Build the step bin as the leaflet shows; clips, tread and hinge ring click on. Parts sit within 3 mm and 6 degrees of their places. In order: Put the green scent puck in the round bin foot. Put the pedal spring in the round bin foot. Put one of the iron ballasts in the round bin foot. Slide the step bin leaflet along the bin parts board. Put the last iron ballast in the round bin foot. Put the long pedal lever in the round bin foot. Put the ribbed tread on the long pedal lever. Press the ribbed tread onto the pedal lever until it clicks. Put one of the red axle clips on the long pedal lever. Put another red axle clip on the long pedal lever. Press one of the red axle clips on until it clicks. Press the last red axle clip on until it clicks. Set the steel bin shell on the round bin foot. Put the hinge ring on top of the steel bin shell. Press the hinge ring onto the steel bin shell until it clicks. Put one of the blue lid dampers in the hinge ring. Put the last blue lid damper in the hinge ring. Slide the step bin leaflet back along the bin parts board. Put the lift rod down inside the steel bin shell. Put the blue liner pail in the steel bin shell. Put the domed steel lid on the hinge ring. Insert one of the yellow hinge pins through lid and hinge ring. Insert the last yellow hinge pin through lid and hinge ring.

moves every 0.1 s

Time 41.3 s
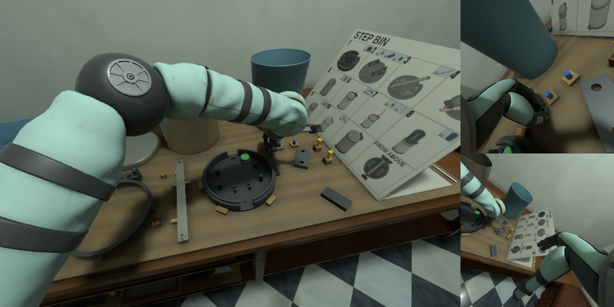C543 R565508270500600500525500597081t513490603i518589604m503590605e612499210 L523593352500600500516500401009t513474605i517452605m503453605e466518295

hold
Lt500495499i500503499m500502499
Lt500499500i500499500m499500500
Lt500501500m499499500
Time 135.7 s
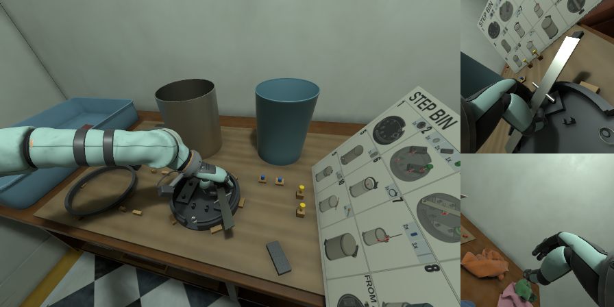C541 R653516267513587548523450584030t513518604i518561605m503561605e612518166 L484597321503600501401504486001t514472591i515452592m506463560e396532291

L499498499
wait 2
L499501499
L498504499
L497505499
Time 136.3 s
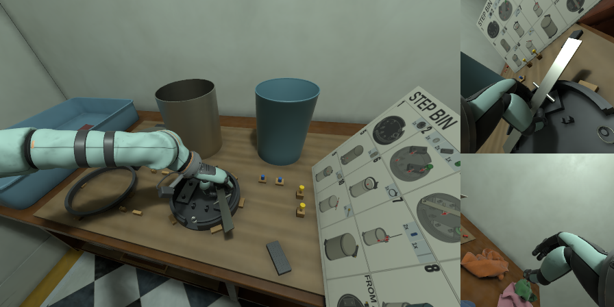C541 R653516267513587548523450584030t513518604i518561605m503561605e612518166 L484599321503600501401504486001t514472591i515452592m506463560e396533291

L497504498
hold
Li500501499
hold
hold
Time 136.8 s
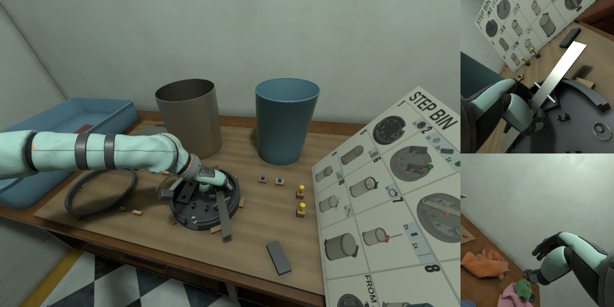C541 R653516267513587548523450584030t513518604i518561605m503561605e612518166 L483600321503600501401504486001t514472591i515452592m506463560e396533291

Lt500501500i500499500m500500501
Lt500506500i499493500
Lt499512501i498487500m500500502
Lt499513501i498486499
Li499488498
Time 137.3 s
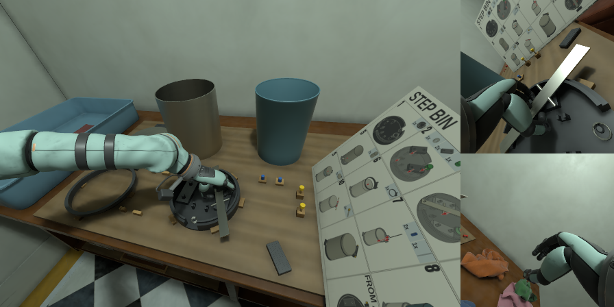C541 R653516267513587548523450584030t513518604i518561605m503561605e612518166 L483600321503600501401504486013t514479591i514443592m506463562e396533291

Lt500504499i500494499
Li500498500
hold
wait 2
L499499500499500498500
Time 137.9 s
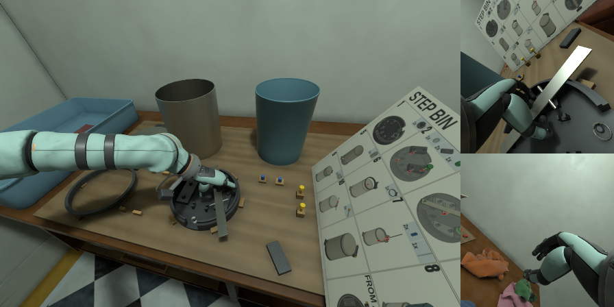C541 R653516267513587548523450584030t513518604i518561605m503561605e612518166 L483600321503600501401504486023t514485591i514435591m506463562e396533291

L499499500499500497500
L499498499500500497500
L499498499500500497500
L500499499499499497500
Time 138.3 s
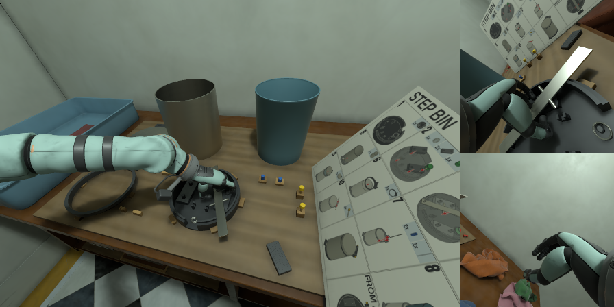C541 R653516267513587548523450584030t513518604i518561605m503561605e612518166 L483600321508600500401508486023t514485591i514435591m506463562e394535290

L500499499499499497500
L499498499499500497500
L499498499499500497500
L499498500500500497500
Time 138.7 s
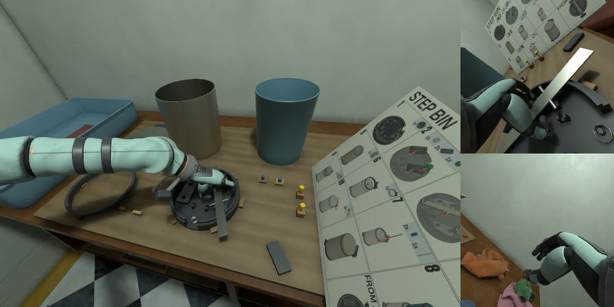C541 R653516267513587548523450584030t513518604i518561605m503561605e612518166 L484600321512599498402512485023t514485591i514435591m506463562e393536290

L499499500500500497500
L499499499499499497500
L499498499499499497500
L499498499499500497500
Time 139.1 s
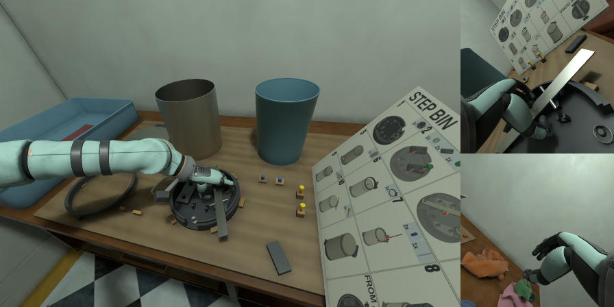C541 R653516267513587548523450584030t513518604i518561605m503561605e612518166 L484600321517599498403516484023t514485591i514435591m506463562e392537289

L499499499499500497500
L499499500500500497500
L499498500500500497500
L499498499499499497500
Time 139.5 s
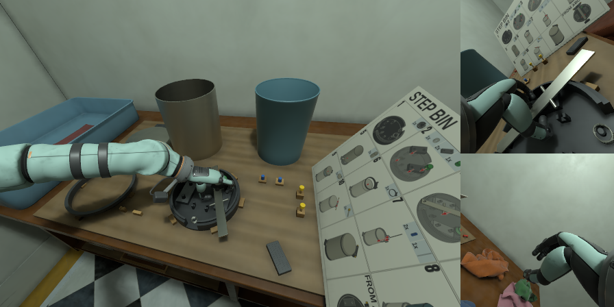C541 R653516267513587548523450584030t513518604i518561605m503561605e612518166 L484600322521598497403520484023t514485591i514435591m506463562e391539288

L500499499499499497500
L500499499499500497500
L499498499499500497500
L499498500500499497500
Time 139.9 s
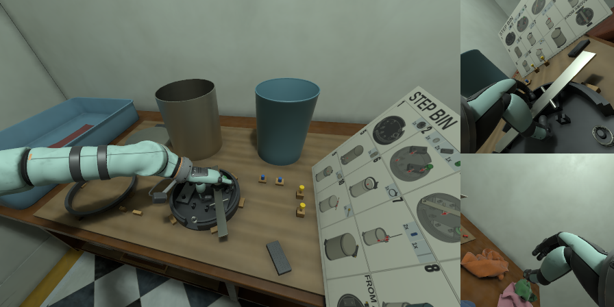C541 R653516267513587548523450584030t513518604i518561605m503561605e612518166 L484600321525597495405524483023t514485591i514435591m506463562e390541287

L499498500500499497500
L499499499499500497500
L499499499499500497500
hold
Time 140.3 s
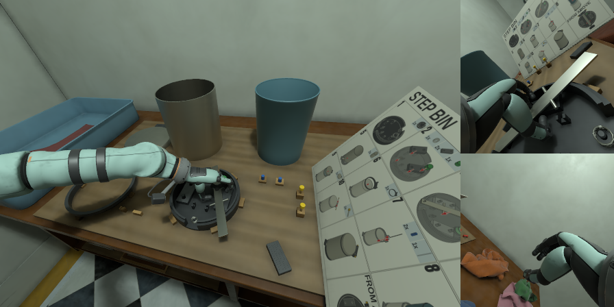C541 R653516267513587548523450584030t513518604i518561605m503561605e612518166 L484600322530595494406528482023t514485591i514435591m506463562e389542287

L499498499500500499500
hold
L500499499
hold
L499498500
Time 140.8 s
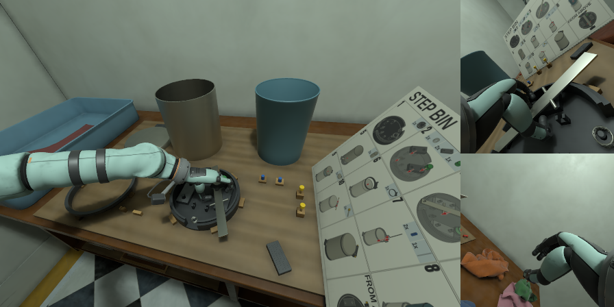C541 R653516267513587548523450584030t513518604i518561605m503561605e612518166 L484600322530595494406529482023t514485591i514435591m506463562e389543287

L499497500499501500500
hold
hold
Lt500497500i500503500
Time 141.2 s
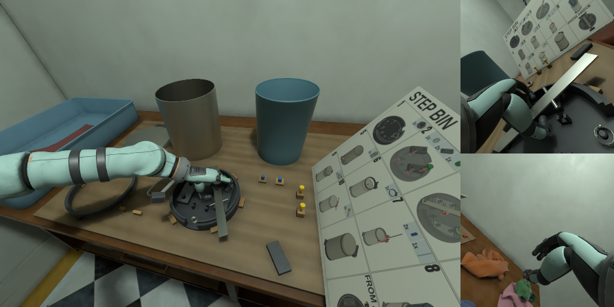C541 R653516267513587548523450584030t513518604i518561605m503561605e612518166 L484599322530595493406529482023t514485591i514435591m506463562e389543287

Lt500495500i500505500
hold
Li501505500
Li501505500
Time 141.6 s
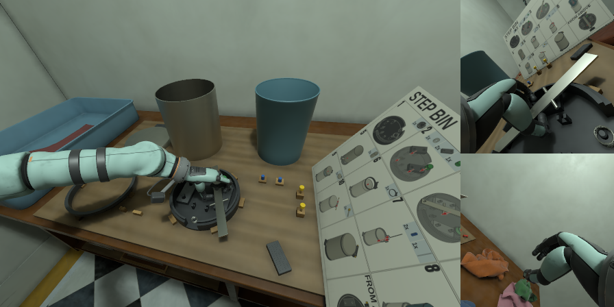C541 R653516267513587548523450584030t513518604i518561605m503561605e612518166 L484599322530595493406529482015t514480591i514441591m506463562e389543287

Lt501499500i501505500
Lt501498500i501505500
Lt500497500i500505500
Lt500496500i500505500
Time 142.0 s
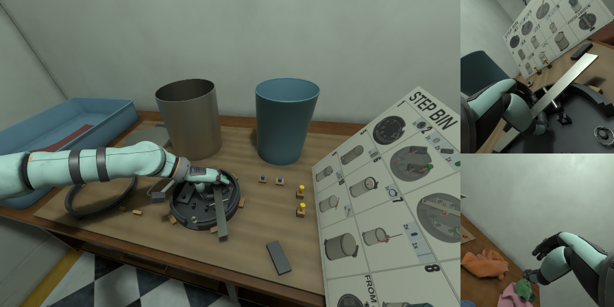C541 R653516267513587548523450584030t513518604i518561605m503561605e612518166 L484599322530595493406529482011t514478591i515446592m506463562e389543287

Lt500500499i500501500
Lt500497498i501504498m500500499
Lt501493497i502508496m500500497
Lt501490496i502510494
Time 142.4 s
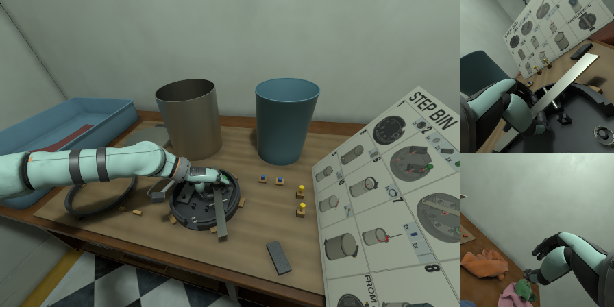C541 R653516267513587548523450584030t513518604i518561605m503561605e612518166 L484599322530595493406529482009t514477590i515447592m506463561e389543287

Lm500500497
L499498499t501489496i502511495m500500497
hold
Lm500500497
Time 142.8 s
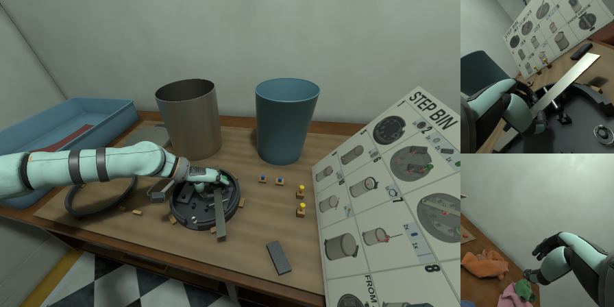C541 R653516267513587548523450584030t513518604i518561605m503561605e612518166 L484599322530595493406529482008t514476590i516448591m506463558e389543287

hold
L499496499
L499493499m500500498
L500491499
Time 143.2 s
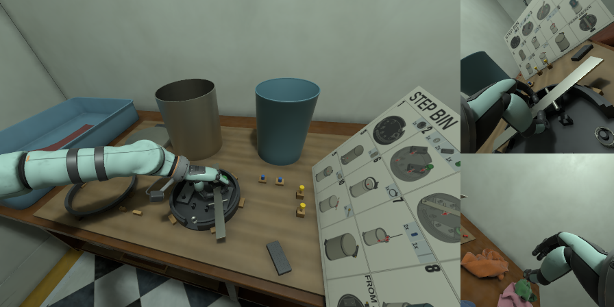C541 R653516267513587548523450584030t513518604i518561605m503561605e612518166 L484598322530595493406529482008t514476590i517448592m506463555e388542286

L500491499
Lm500499498
L499496499
hold
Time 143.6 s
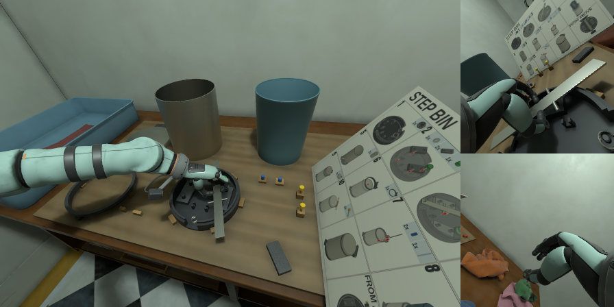C541 R653516267513587548523450584030t513518604i518561605m503561605e612518166 L484596322530595493406529482008t514476590i517448592m506462553e388541286

hold
L499498499500499502500
L499497499500499504500
L499496499500499504500
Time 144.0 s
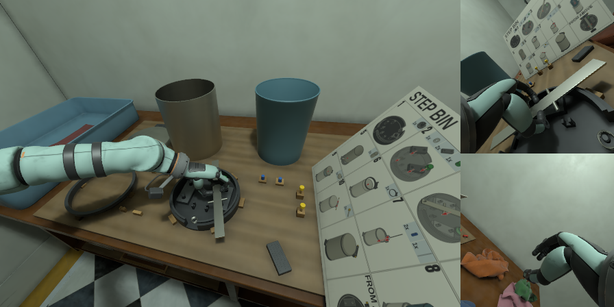C541 R653516267513587548523450584030t513518604i518561605m503561605e612518166 L484596322527596493405525481008t514476590i517447592m506462553e389540286

L499496500500498504500
L499497500500498505500
L499497499500498505500
L498496499500498504500t502491496i500512493
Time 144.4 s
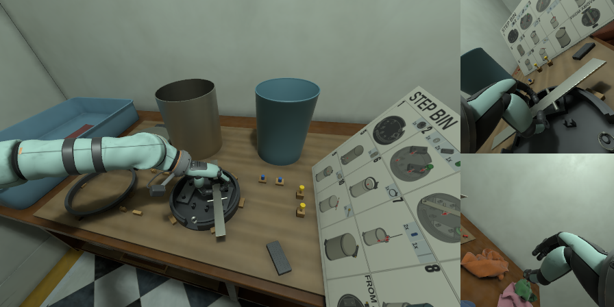C541 R653516267513587548523450584030t513518604i518561605m503561605e612518165 L483595322520598494404518478008t514476590i517448592m506462553e390537287

L498496499500499504500e504492502
L499496499500498504500
L499497499499497504500
L498498499499495503500
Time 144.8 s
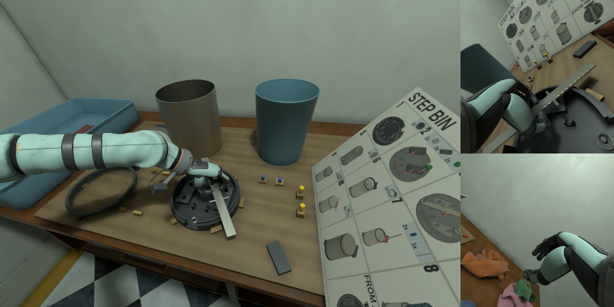C540 R653516267513587548523450584030t513518604i518561605m503561605e612518166 L483595322515599493404513474008t516475590i515448592m506462553e391534288

L497498499500493501500
L496497499501491500500
L496498499500491500500
L497498499500491500500
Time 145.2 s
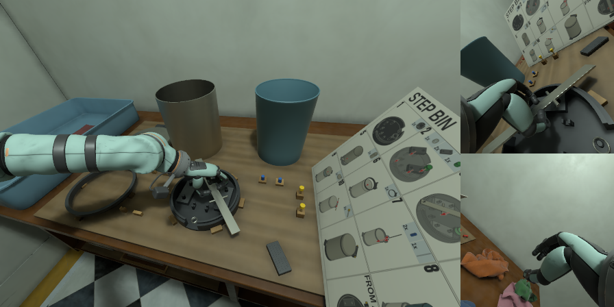C540 R653516267513587548523450584030t513518604i518561605m503561605e612518166 L481595322515599496408512462008t516475590i515447593m506462553e391532286

L497498499500491500500
L497498499500491500500
L497498499500491500500
L496498499500490500500
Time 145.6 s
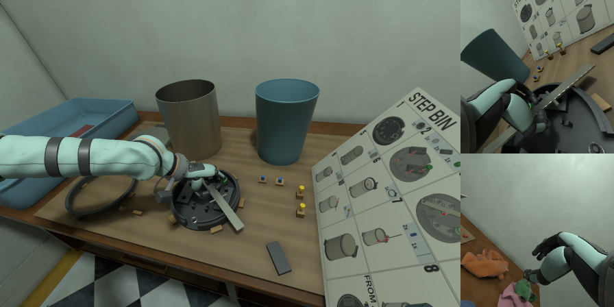C540 R653516267513587548523450584030t513518604i518561605m503561605e612518166 L480595322515599498415512449008t516475590i515447593m506462553e390530285

L496498499500490500500t499492498
L497498499500491500500
L497498499500491500500
L497498499500491500500
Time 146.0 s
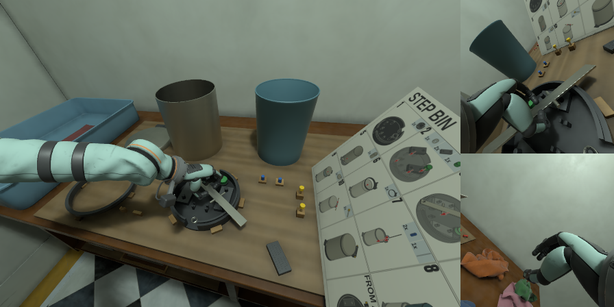C540 R653516267513587548523450584030t513518604i518561605m503561605e612518166 L479595323515599500422512439008t516476590i515447593m506462553e389530284

L497498498500491500500
L496499499501491500500
L496499499500491500500
L497498499500491500500
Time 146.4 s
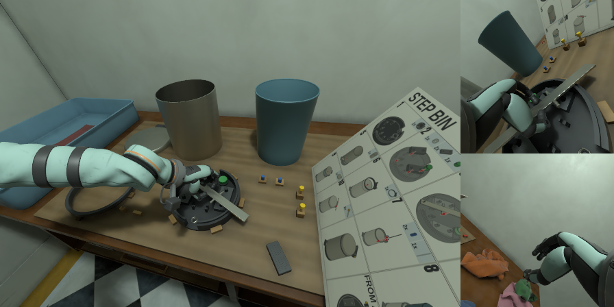C540 R653516267513587548523450584030t513518604i518561605m503561605e612518166 L478595323515599502431512428008t516476590i515448593m506462553e388531283

L497498499500491500500
L497498499500490500500
L497498499500490500500
L497498499500491500500
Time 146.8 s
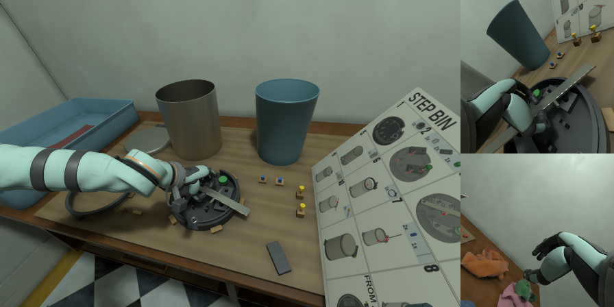C540 R653516267513587548523450584030t513518604i518561605m503561605e612518166 L477595323515599504443512419008t516476590i515448593m506462553e388531284

L497499499500491500500i503512492e504498503
L497499499500491500500
L497498499500491500500
L496498499501491500500
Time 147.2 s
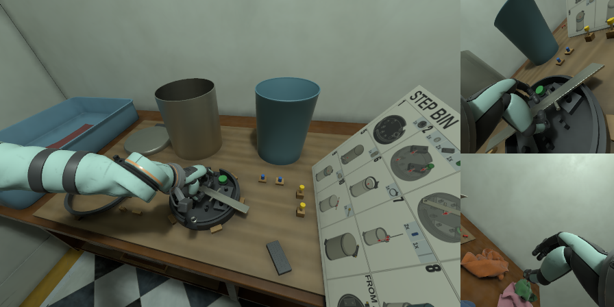C541 R653516267513587548523450584030t513518604i518561605m503561605e612518166 L475595322514599507456512411008t515476591i517448593m506462553e389530284

L496498498500491500500
L497498499500491500500
L497498499500491500500
L497498499500491500500
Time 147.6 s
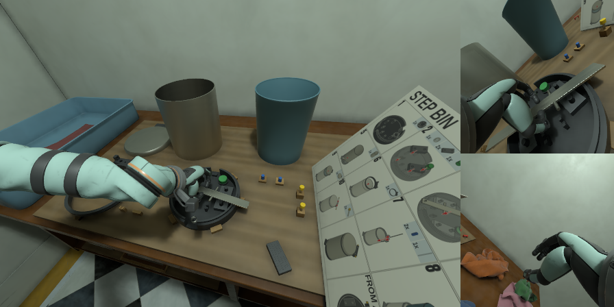C541 R653516267513587548523450584030t513518604i518561605m503561605e612518166 L474595322513599508470512406008t515476591i517448593m506462553e390531285

L497498499500491500500
L497499499500491500500
L497500499501492500500
L498503499500495501500
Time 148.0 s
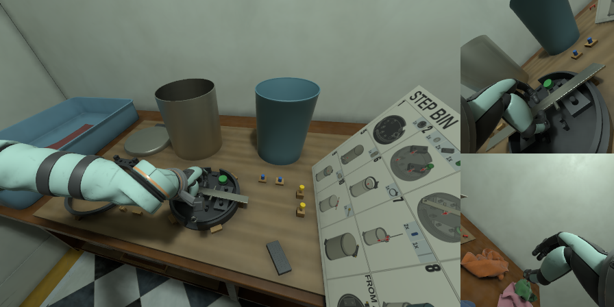C541 R653516267513587548523450584030t513518604i518561605m503561605e612518166 L473595322512599510481513403008t515476591i517448593m506462553e392531287

L499506499
L499504499
hold
hold
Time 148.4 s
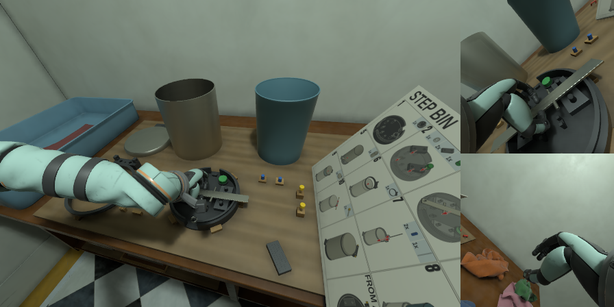C541 R653516267513587548523450584030t513518604i518561605m503561605e612518166 L473597322511599510482512402008t515476591i517448592m506462553e393532288

L499500499
L499501500
hold
hold
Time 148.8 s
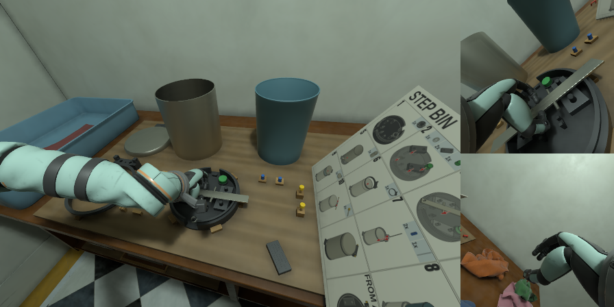C541 R653516267513587548523450583030t513518604i518561605m503561605e612518166 L473597323511599510482512402009t515477591i517448592m506462553e393532289

L499501499t501493497i500510494
Lt500497499i499503498
Lt500501500i500499500
hold
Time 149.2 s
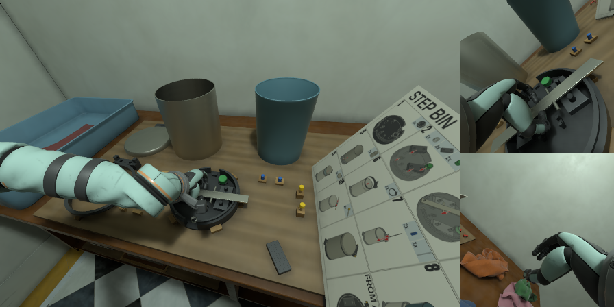C541 R653516267513587548523450584030t513518604i518561605m503561605e612518166 L473598323511599510482512402010t515478591i517447591m506462553e393532289

Lt500502500i501498501
Lt500503500i501497501
Lt499506499i500493500m500500501
Lt498511500i497487500m500501505
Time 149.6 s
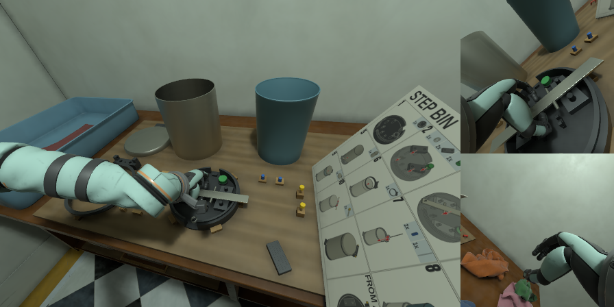C541 R653516267513587548523450584030t513518604i518561605m503561605e612518166 L473598322511599510482512402015t515481591i518444592m506462553e393532288

Lt498512501i497486500m500502506
Lt499507500i497490500m500501506
Li497496499m500500505
hold
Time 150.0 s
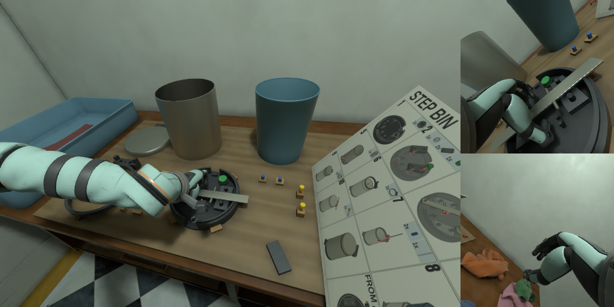C541 R653516267513587548523450584030t513518604i518561605m503561605e612518166 L473598322511599510482512402031t513491591i513430591m506464560e393532288

hold
Lm500500501
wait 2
L499499500502500500500
L500499500504500500500
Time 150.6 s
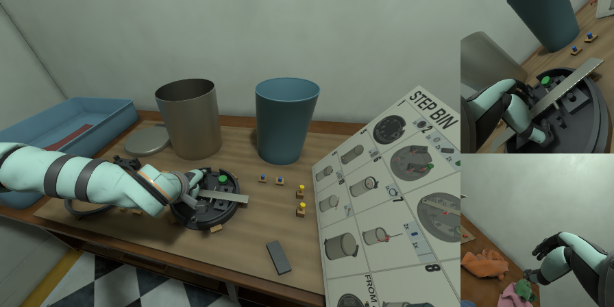C541 R653516267513587548523450584030t513518604i518561605m503561605e612518166 L473598323511599510482512402031t513491591i513431591m506464562e393532289

L500499500504501500500
L500500500504501501500
L499500499504501501500
L500499499504501501500
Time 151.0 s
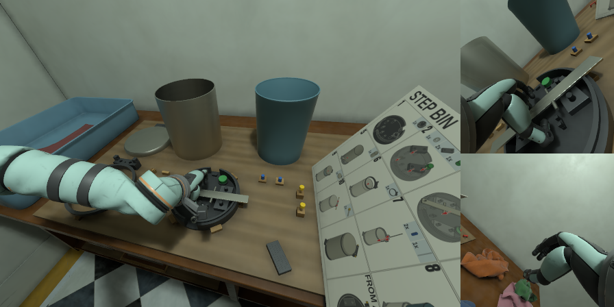C541 R653516267513587548523450584030t513518604i518561605m503561605e612518166 L473598323510598517481519404031t513491591i513431591m506464562e393534289

L500499500505500501500
L499500500505500501500
L499500500504501501500
L500499500504501501500
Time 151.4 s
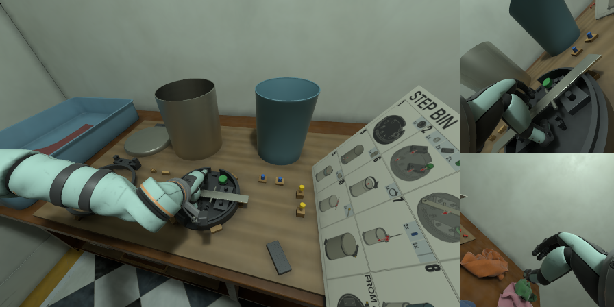C541 R653516267513587548523450584030t513518604i518561605m503561605e612518166 L473598323509597523480524405031t513491591i513431591m506464562e394535290

L500499500504501501500
L500500500504501500500
L500500502503500500500
L500499505502500501500
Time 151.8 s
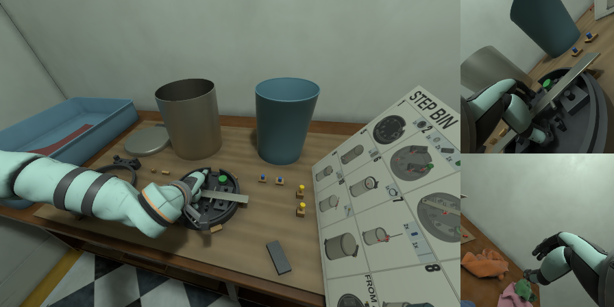C541 R653516267513587548523450584030t513518604i518561605m503561605e612518166 L473599324508595529478530407031t513491591i513431591m506464562e395537291

L501498507e505498503
L501498506501500500500e503498502
L500498503e501500501
L500497501e500500501
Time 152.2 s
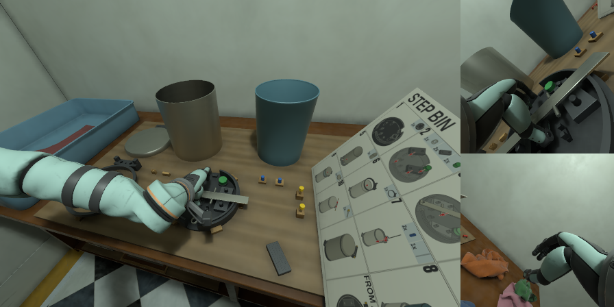C540 R653516267513587548523450583030t513518604i518561605m503561605e612518166 L474599327507595530478531408031t513491591i513431591m506464562e396537292

L499496500e500500500
L499494499e499498499
L499494499e501495500
L499495499e500498500
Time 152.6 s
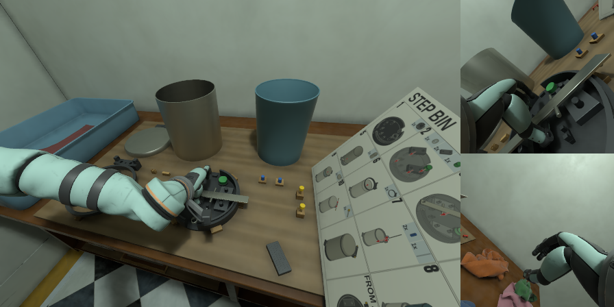C541 R653516267513587548523450584030t513518604i518561605m503561605e612518166 L474597327507595530478531408031t513491591i513431591m506464562e396535291

L500494500e500499500
L500493500
L499495500
L500494501
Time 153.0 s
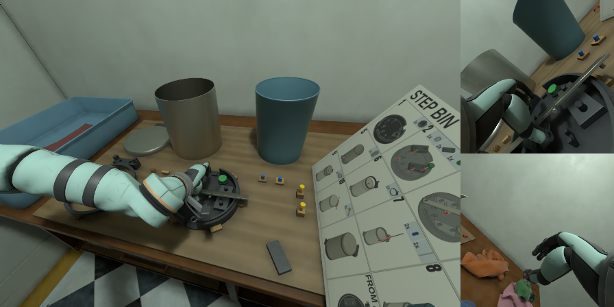C541 R653515266513587548523450584030t513518604i518561605m503561605e612517166 L474595327507595530478531408031t513491591i513431591m506464562e395534291

L500495501t499500500
L500496501
L500496502
L500496503
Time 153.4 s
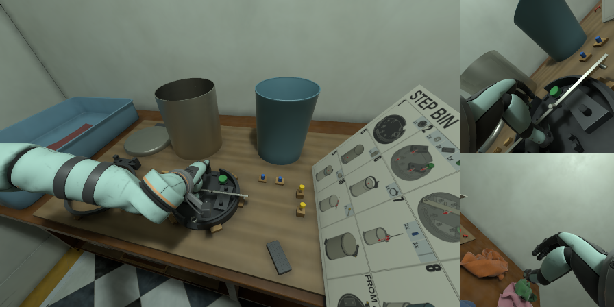C541 R653515267513587548523450584030t513518604i518561605m503561605e612517166 L474594329507595530478531408031t512491591i513431591m506464562e395533291

L500496503
L500496502
L500497502
L500498503
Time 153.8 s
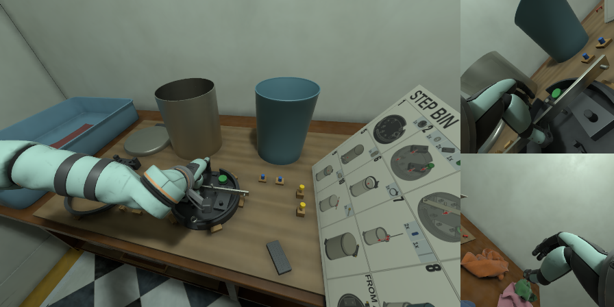C541 R653515267513587548523450584030t513518604i518561605m503561605e612517166 L475593330507595530478531408031t512491591i513431591m506464562e396533291

L500498504t501500500
L500498504
L500499503
L500499503
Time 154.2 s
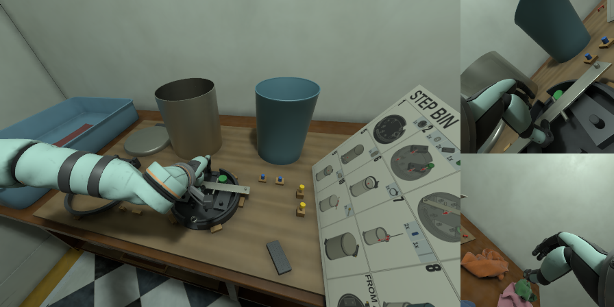C541 R653515267513587548523450584030t513518604i518561605m503561605e612517166 L475593332507595530478531408031t513491591i513431591m506464562e396533291

hold
hold
hold
L499499498498500500500t500495499i500505500
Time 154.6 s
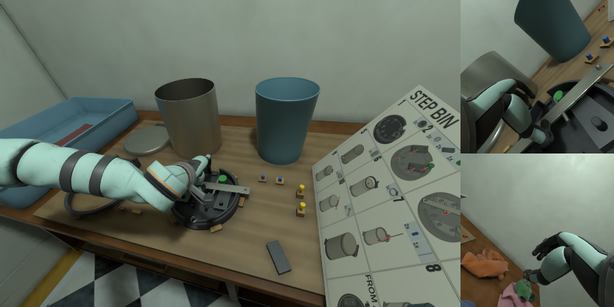C541 R653515267513587548523450584030t513518604i518561605m503561605e612517166 L475593332507595530478531407031t513491591i513431591m506464562e396533291

L499500497495500501500
L499501497495500501500
L498501497495500501500i500501500
L498501497494500501500t501495499i501504499m500500499
